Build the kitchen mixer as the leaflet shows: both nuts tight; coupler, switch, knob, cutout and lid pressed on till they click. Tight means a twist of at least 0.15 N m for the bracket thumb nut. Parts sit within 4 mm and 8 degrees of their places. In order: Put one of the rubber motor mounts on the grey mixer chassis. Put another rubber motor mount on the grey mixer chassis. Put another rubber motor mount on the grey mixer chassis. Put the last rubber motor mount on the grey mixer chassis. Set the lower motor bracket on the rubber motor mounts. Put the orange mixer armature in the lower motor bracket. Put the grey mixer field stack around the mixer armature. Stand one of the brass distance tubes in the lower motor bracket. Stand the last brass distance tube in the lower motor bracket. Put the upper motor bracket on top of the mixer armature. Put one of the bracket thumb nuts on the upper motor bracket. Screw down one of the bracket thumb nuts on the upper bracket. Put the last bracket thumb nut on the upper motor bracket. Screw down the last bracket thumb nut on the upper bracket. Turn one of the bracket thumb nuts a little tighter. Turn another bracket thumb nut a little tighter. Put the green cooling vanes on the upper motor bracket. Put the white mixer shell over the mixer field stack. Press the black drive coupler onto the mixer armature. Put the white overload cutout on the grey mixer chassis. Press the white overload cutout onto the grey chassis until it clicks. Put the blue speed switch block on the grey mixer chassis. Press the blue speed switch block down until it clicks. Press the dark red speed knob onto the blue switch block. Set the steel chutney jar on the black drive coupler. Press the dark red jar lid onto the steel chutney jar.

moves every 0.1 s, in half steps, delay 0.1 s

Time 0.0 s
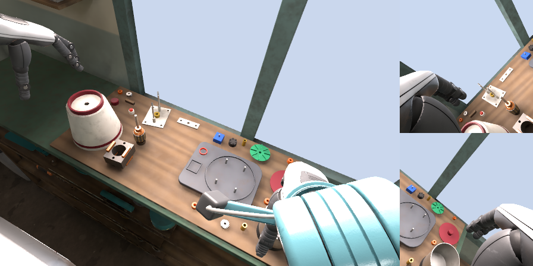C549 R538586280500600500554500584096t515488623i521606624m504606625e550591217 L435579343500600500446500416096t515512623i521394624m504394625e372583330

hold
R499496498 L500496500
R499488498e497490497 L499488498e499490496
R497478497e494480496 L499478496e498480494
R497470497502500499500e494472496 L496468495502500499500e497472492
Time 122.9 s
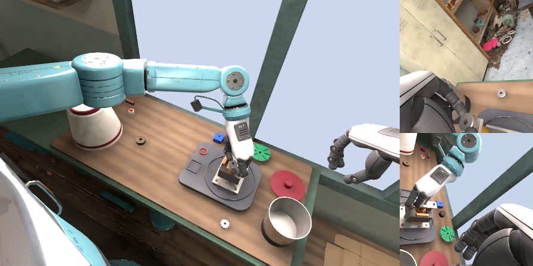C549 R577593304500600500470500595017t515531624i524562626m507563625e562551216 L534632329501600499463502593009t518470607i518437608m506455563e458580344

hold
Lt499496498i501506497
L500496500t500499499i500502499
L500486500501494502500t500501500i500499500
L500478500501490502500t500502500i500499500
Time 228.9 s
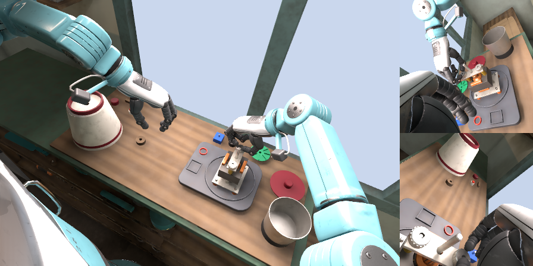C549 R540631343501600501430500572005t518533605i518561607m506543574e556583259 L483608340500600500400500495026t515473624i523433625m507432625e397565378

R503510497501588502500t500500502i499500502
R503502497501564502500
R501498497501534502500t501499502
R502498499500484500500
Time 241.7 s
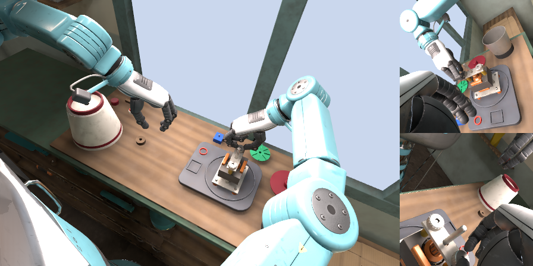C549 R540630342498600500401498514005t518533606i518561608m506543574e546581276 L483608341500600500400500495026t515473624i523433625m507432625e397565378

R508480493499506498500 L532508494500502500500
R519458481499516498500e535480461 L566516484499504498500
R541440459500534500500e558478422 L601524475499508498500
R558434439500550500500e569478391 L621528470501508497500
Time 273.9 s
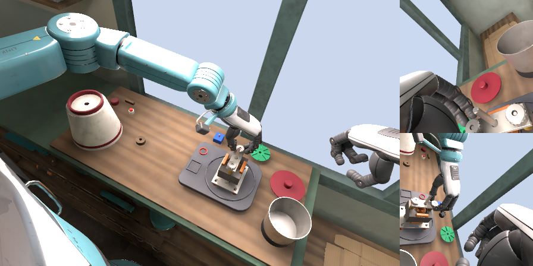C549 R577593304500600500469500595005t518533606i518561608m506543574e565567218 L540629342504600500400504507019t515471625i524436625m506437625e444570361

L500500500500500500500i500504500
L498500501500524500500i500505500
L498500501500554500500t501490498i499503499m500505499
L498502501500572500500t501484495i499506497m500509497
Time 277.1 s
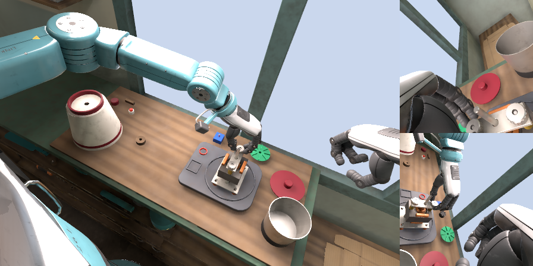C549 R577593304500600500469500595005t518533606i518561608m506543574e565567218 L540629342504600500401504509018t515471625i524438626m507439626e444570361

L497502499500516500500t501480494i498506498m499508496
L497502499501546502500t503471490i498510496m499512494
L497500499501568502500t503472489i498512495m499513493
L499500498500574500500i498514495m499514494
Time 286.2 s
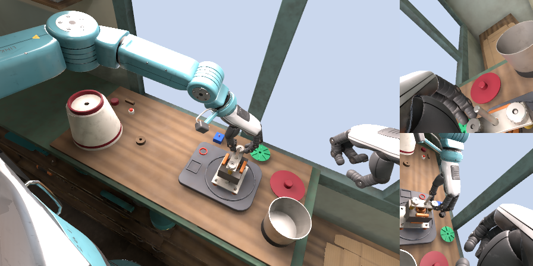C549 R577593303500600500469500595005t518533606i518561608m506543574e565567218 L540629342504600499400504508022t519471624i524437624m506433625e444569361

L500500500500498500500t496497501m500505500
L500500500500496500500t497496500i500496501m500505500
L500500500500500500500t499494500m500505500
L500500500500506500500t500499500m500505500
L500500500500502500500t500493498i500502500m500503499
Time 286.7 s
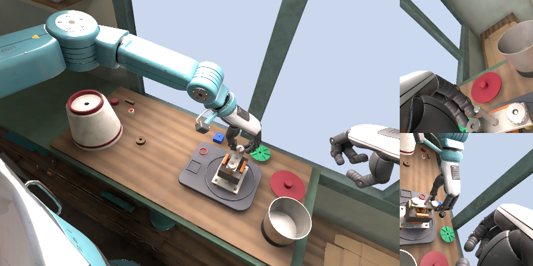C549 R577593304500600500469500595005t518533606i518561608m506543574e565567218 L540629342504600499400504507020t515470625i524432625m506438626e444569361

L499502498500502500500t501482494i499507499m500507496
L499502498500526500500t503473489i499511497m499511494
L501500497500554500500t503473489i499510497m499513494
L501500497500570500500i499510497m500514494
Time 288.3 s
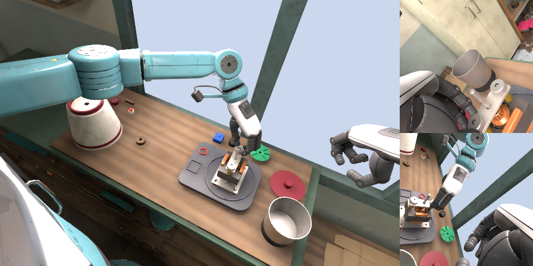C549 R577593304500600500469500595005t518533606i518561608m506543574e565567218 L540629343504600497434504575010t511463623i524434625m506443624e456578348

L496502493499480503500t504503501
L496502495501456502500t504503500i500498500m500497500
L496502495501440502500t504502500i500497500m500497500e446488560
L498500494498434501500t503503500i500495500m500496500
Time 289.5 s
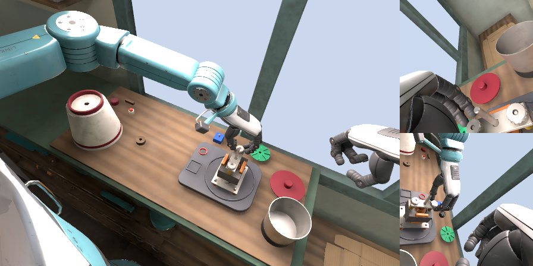C549 R577593304500600500469500595005t518533606i518561608m506543574e565567218 L540629342504600500400504509021t515472624i524434625m506437624e445569361

L500500500500496500500i500503501m501503501
Li500504500m500504500
L500500500500502500500i500507500m500505500
L500500500500506500500i500506500m500500499
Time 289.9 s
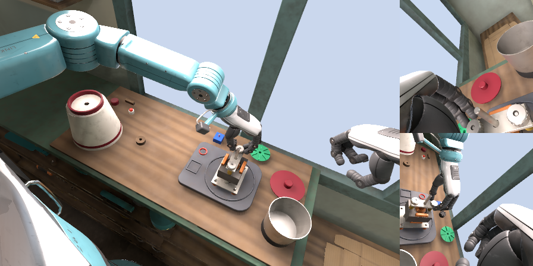C549 R577593303500600500469500595005t518533606i518561608m506543574e565567218 L540629342504600500400504507021t515474625i524437626m506439625e445569361

L498502501500500500500i500506500m500499500
L498502501500502500500t500492498i499503498m500504498
L497500499500526500500t501482495i498508497m499509497
L497502499501554502500t502473491i497512495m499514495
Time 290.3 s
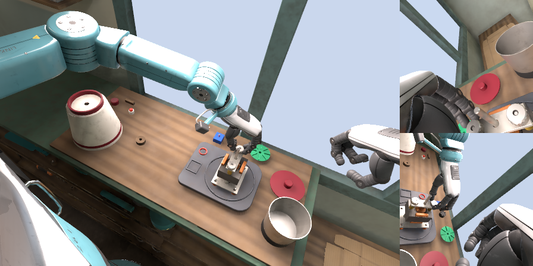C549 R577593303500600500469500595005t518533606i518561608m506543574e565567218 L540629342504600500401504511017t515472624i524440626m507440625e444569361

L498500501500570500500t502474490i497514494m499514494
L497500499500574500500t501475491i497516494
L495500497500570500500
L494500496500564500500t496476491
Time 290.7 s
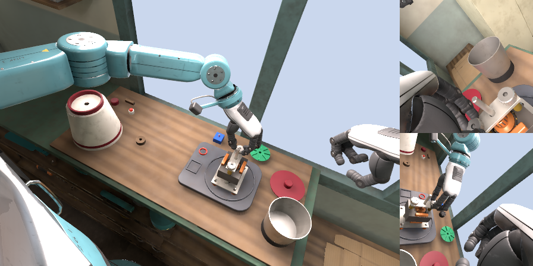C549 R577593304500600500469500595005t518533606i518561608m506543574e565567218 L540629342503600498417504555013t521469624i524438626m505442625e448577357

L492500494500546500500t494477491i497519493
Lt491477491i498520492
hold
L492502496501504504500t488477491m500509495
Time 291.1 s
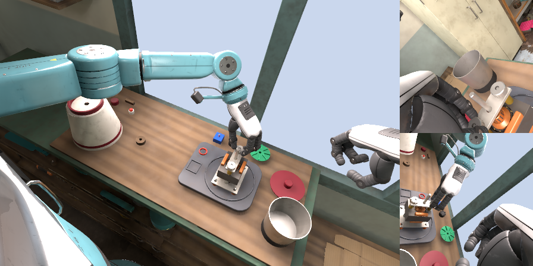C549 R577593304500600500469500595005t518533606i518561608m506543574e565567218 L540629342504600497433505574013t524468624i523437627m505444625e455578349

L492502496t487477491i498519493
hold
Lt489480492i498516494m501508496
Lt495492498i500507498m501503499
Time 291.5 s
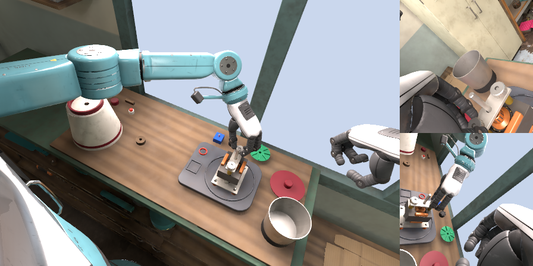C549 R577593304500600500469500595005t518533606i518561608m506543574e565567218 L540629342504600497433505574013t523468624i523436627m505444624e455578349

Lt500501500i501500500m501500500
Li500499500m500499500
Lt500502500i500498500m500498500
L495502497501482502500t500503500i499498500m500498500
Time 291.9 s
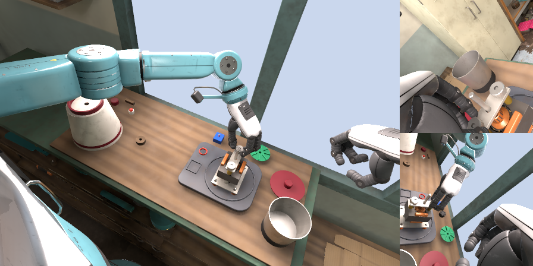C549 R577593304500600500469500595005t518533606i518561608m506543574e565567218 L539629342503600497434505575017t524469624i523434627m505441625e455578348

L497502499501454502500t499505500i499495499m500496499e453496554
L498500501501436502500t495505500i500496499m501493499
L500500500500430500500t493502501i501499499m501492500
L502500499500428500500t493500500
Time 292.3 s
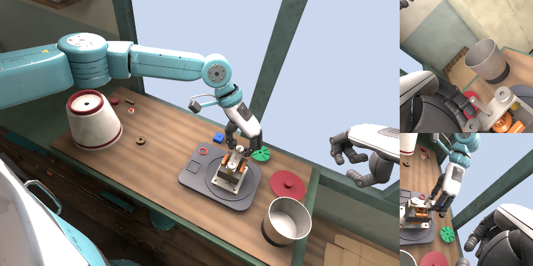C549 R576593304500600500469500595005t518533606i518561608m506543574e565567218 L539629342503600498413503549026t522474624i523430626m505435625e448577356

L502500499499428498500i501502500m501499501
L502498499499448498500
Lt499500500
hold
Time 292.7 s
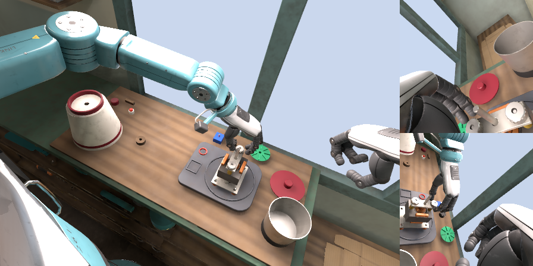C549 R577593303500600500469500595005t518533606i518561608m506543574e565567218 L540629342504600500400504509026t516473624i524432626m507432626e444569361

hold
hold
L500500500500498500500t499498501i500506500m500505500
L500500500500496500500t499496501i500507500m500506500
L500500500500500500500t499496500i500507499
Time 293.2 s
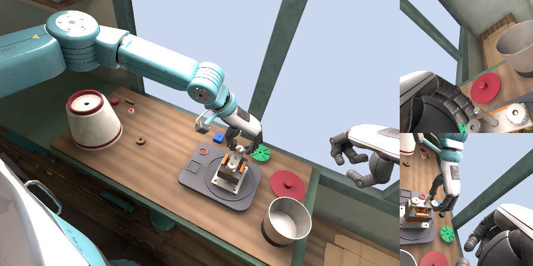C549 R577593303500600500469500595005t518533606i518561608m506543574e565567218 L540629342504600500400504508023t515473625i524435626m507435626e445569361

L500500500500504500500t500499499i500507499m500501499
L498502501500502500500i500507499
Lt501492498i499503499m500505498
L498500501500524500500t501483496i498506498m499508498
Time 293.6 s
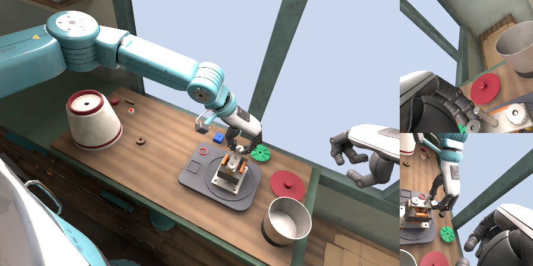C549 R577593304500600500469500595005t518533606i518561608m506543574e565567218 L540629342504600500400504509019t515472624i525441626m507436625e444569361

L498500501501552502500t501485497i498505498
L498500501500568500500t501486496i498507497
L497500499500574500500t500484495i498510496m500507497
L497500499500572500500t499482494i498512496m500508497
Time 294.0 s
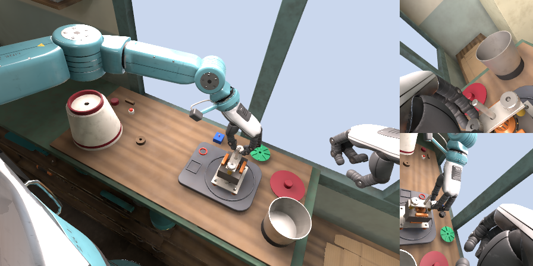C549 R577593304500600500469500595005t518533606i518561608m506543574e565567218 L539629342503600498410504543015t518468624i524439626m506439625e446574359

L497500499500564500500t497483494i498512496m500508496
L497500497500546500500t495482494i498513496
L495500497500524500500t494480493i497514495m500509496
Lt494478492i498511496m500511495
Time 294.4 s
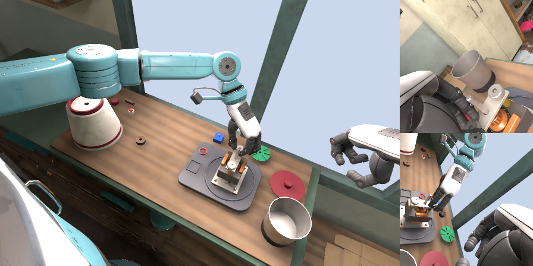C549 R577593303500600500469500595005t518533606i518561608m506543574e565567218 L539629341503600496434505575012t519467624i524442625m505439625e455578348

Lt495476490i498511495m500513494
hold
Lt496482494i498508497m501510496
Lt498494499i499502500m501504499
L501500502502494499500t500501500i500499501m500500499
L501500502502470499500t500502500i500498500m500499500
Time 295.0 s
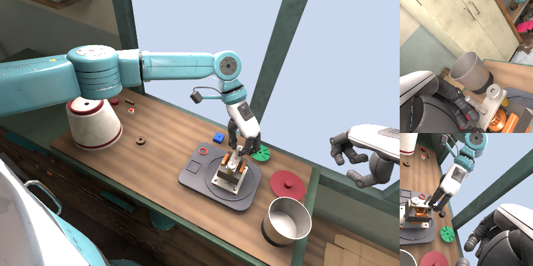C549 R577593303500600500469500595005t518533606i518561608m506543574e565567218 L539629341502600496434504575012t519467624i524442625m505438625e455578348

L501500504500446500500t500502500i500498500m499498500e452492558
L501500504500434500500t499502500i499498500m500498500
L503500503500428500500t499504500i500494500m500496500
L503500501499426498500t498504500i499494500m501497500
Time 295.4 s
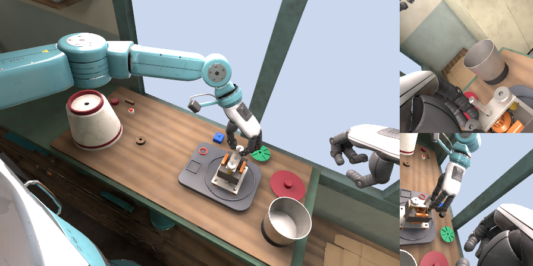C549 R577593304500600500469500595005t518533606i518561608m506543574e565567218 L539629342503600499414503550018t519469624i525438626m505435626e447576357

L503500501497434499500t497503500i499494499
L502500499497460499500i499498500m501500500
Lt498501500
Li500501500
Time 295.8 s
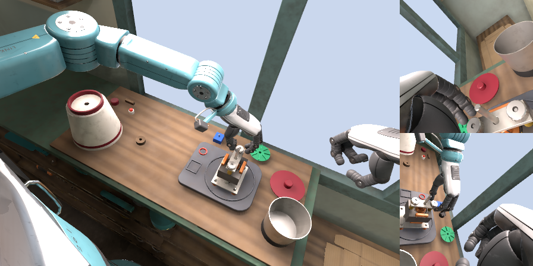C549 R577593303500600500469500595005t518533606i518561608m506543574e565567218 L540629342504600499401504509026t517473624i523432625m506432626e444569361

hold
Lt499500500m500501500
L499498498500498500500t499495500i500504500m500505500
L500500500500496500500m500505500
L500500500500498500500i500504500m500506500
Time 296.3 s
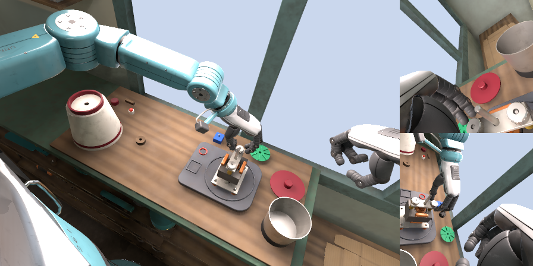C549 R577593304500600500469500595005t518533606i518561608m506543574e565567218 L540629342504600499400504508024t515473624i523433625m506434626e444568361

L500500500500504500500t500501500i500504500m500506500
Li500504500m500505500
L500500500500498500500t500498499i501500500m500501499
L500502500500512500500t501486496i499504498m500505497
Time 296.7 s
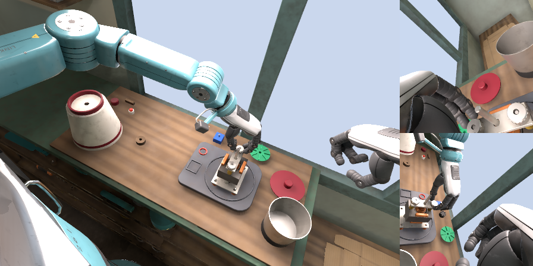C549 R577593304500600500469500595005t518533606i518561608m506543574e565567218 L540629342504600499400504509019t515472625i524438626m506440626e444569361

L497502499500542500500t502476492i499508497m500509495
L499500498500564500500t503472490i498512496m499513494
L499500498500572500500
L499500496500574500500t500475490i498513495
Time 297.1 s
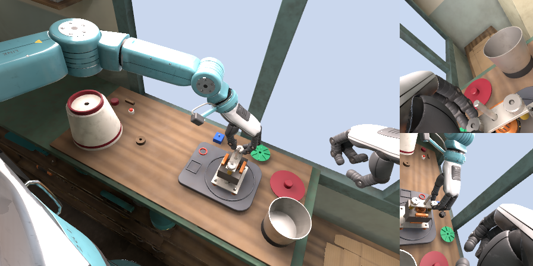C549 R577593304500600500469500595005t518533606i518561608m506543574e565567218 L539629342503600498405504532014t517468624i524437625m506440625e445573360

L498500494500568500500i498514495
L496500495500556500500t496477491m501510495
L496500493500534500500
Lt491478491i497516494
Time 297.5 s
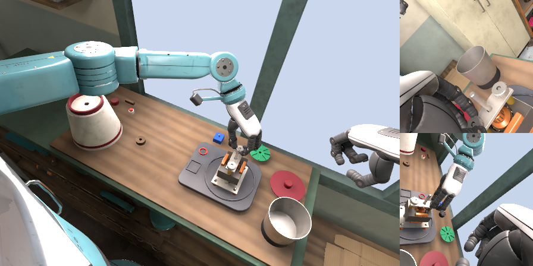C549 R577593304500600500469500595005t518533606i518561608m506543574e565567218 L540629343503600496432505573011t523466623i524436625m504444624e455578348

hold
hold
Lt491479492i498515495m501507496
Lt495490497i499507498m501503498
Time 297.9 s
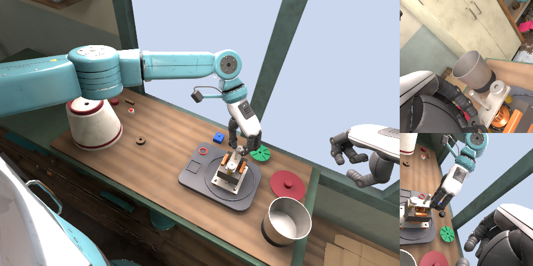C549 R577593304500600500469500595005t518533606i518561608m506543574e565567218 L540629342504600496433505574011t524466623i524436625m505444624e456578348

L496502493501496504500t500500499i500499500m500499500
L496502495501474504500t500501500
L497502497501450502500t499502500i500498500m500498500
L497502497500436500500t499501500i500498500m500497500e446482560
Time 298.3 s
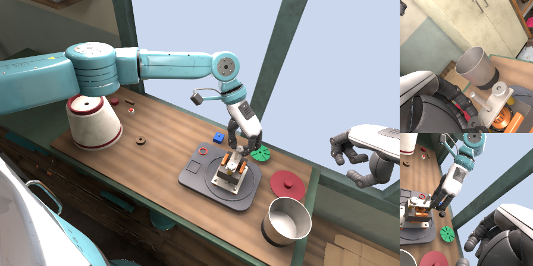C549 R577593304500600500469500595005t518533606i518561608m506543574e565567218 L540629342503600497425504566015t524468623i524435625m504443624e453578351

L499500496500430500500t500503500i500497500m500497500
L501498496500428500500t500503500m500497500
L501498497499432498500t500502500i500499500m500497500
L500500500499456498500i500501500
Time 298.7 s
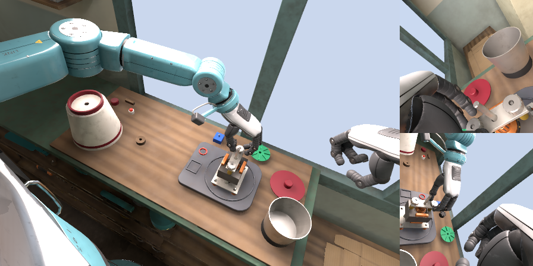C549 R577593303500600500469500595005t518533606i518561608m506543574e565567218 L540629342503600499402503522021t524471624i524432625m504438625e445572360

Lt498501500m500496500
Lt495502501m501496501
L500498500500500500500t494502501
Lt494501501m502498501
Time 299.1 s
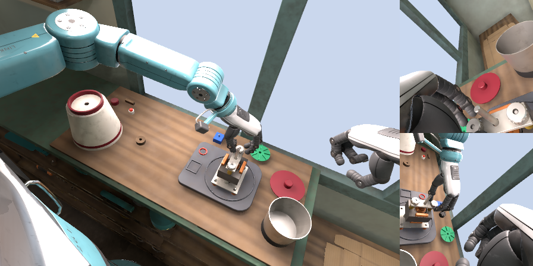C549 R577593304500600500469500595005t518533606i518561608m506543574e565567218 L540629342504600499400504508024t521473624i524433625m505434625e444568361

Lm501499500
Lt497495500i500505500m501505500
L500502500500496500500t499494500
L500502500500498500500i500505500m500505500
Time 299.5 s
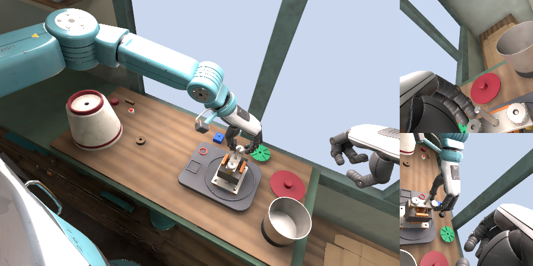C549 R577593304500600500469500595005t518533606i518561608m506543574e565567218 L540629342504600499400504508021t516471625i524435625m506435626e444568361

L500500500500504500500t500500499i500505500m500506500
Lt500498499i499501499m500501499
L500500500500498500500t501487496i499505498m500505497
L500500500500510500500t502476493i498509497m499508496
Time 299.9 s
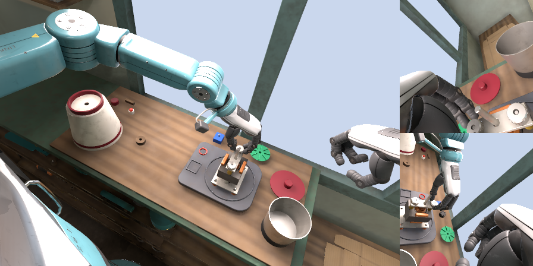C549 R577593304500600500469500595005t518533606i518561608m506543574e565567218 L540629342504600499400504509018t516471624i524438625m506439626e444568361

L500500500500540500500t503471489i498513496m499512495
L500500500500562500500
L500500500500572500500t501473489i497514495m500512494
L499500496500574500500t499474490m500511495
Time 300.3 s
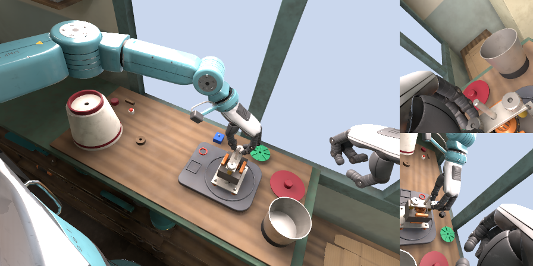C549 R577593304500600500469500595005t518533606i518561608m506543574e565567218 L539629342503600498407504537013t519467624i524437626m506440625e445573360

L498500494500568500500t497475490
L496500493500558500500t495475490i498517494
L495500491500536500500
Lt491476490i498519493m500507496
